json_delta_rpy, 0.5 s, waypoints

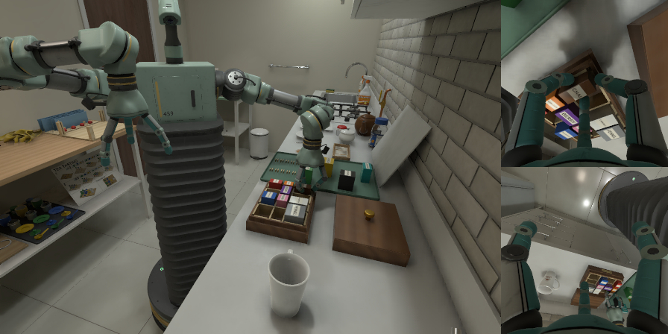R 422 -121 283, 0 0 -100, -70 71 0, 142, tips 0 -82 146, 71 41 146, -71 41 146. L 386 404 75, 2 0 -100, 57 82 1, 37, tips 0 27 146, 23 -13 147, -23 -14 146. Base. Camera 1082 -7 533, -86 25 -44, 27 96 1

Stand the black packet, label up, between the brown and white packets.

{"right": {"thumb": {"thumb_x": 0.0, "thumb_y": 0.3, "thumb_z": -0.1}, "index": {"index_x": 0.0, "index_y": -0.1, "index_z": 0.1}, "middle": {"middle_x": 0.0, "middle_y": -0.1, "middle_z": 0.1}}, "left": {"position": {"x": -14.0, "y": 46.4, "z": 33.0}, "rotation": {"roll": 0.0, "pitch": 0.0, "yaw": -0.5}, "grip": 0.46, "thumb": {"thumb_x": 0.0, "thumb_y": 14.0, "thumb_z": 0.0}, "index": {"index_x": 12.0, "index_y": -7.0, "index_z": 0.0}, "middle": {"middle_x": -12.0, "middle_y": -7.0, "middle_z": 0.0}}, "base": {"forward": -0.1, "left": -0.1, "turn_left": 0.0}}
